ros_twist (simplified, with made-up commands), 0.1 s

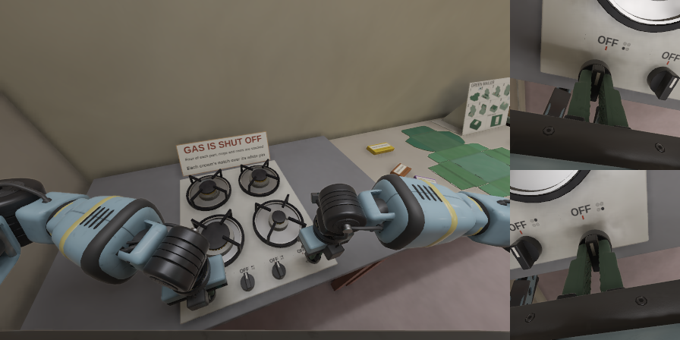R 355 -161 68, 0 -1 -100, 30 -95 1, 11. L 269 114 67, 0 0 -100, 30 -95 0, 11. Base. Head 0 44. Camera 169 0 551, 73 0 -69, 0 -100 0

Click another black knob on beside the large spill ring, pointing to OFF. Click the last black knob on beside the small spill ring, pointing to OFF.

right_twist: {linear: {x: -0.007, y: 0.028, z: -0.045}, angular: {x: 0.00, y: 0.00, z: 0.00}}
right_gripper: {position: 0.000}
left_twist: {linear: {x: 0.013, y: -0.024, z: -0.045}, angular: {x: 0.00, y: 0.00, z: 0.00}}
left_gripper: {position: 0.000}
cmd_vel: {linear: {x: 0.000, y: 0.000}, angular: {z: 0.00}}
head: {pan: 0.00, tilt: 0.00}
